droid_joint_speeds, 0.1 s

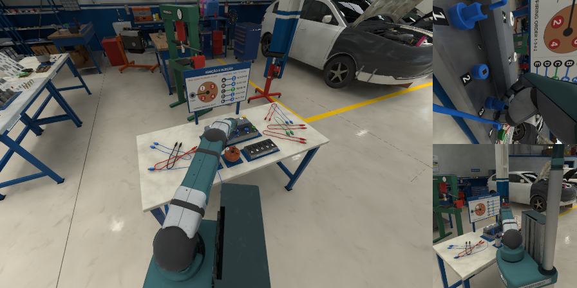R joints 102 72 50 6 -55, -126 -799 901, -57 -31 -77, 48 -88 0, 13, tips 15 27 124, 15 67 126, 6 43 74. Torso joints 673. Base. Head -85 45. Camera -53 92 1628, 6 -71 -71, -100 -9 0

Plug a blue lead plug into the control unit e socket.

[0.00, 0.01, -0.03, 0.02, 0.00, 0.93, -0.002, 0.021, 0.000, 0.000, -0.024, 0.001, 0.000, 0.000, 0.000, 0.000, 0.000, 0.000, 0.00, 0.00, 0.00]
